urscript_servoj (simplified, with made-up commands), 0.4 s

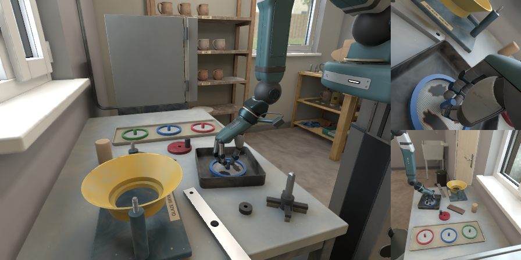R joints -14 52 129 -39 0, 478 116 871, 0 0 -100, 97 23 0, 7, tips 15 35 124, 24 56 125, 7 57 125. Torso joints 774. Camera 564 688 1198, 2 -93 -36, -100 -2 -1
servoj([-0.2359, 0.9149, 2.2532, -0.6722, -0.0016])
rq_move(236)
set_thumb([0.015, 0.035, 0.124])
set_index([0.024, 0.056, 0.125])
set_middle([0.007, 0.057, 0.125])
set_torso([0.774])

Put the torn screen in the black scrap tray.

servoj([-0.2319, 0.8792, 2.2685, -0.6515, -0.0046])
rq_move(184)
set_thumb([0.015, 0.023, 0.124])
set_index([0.025, 0.069, 0.125])
set_middle([0.007, 0.070, 0.125])
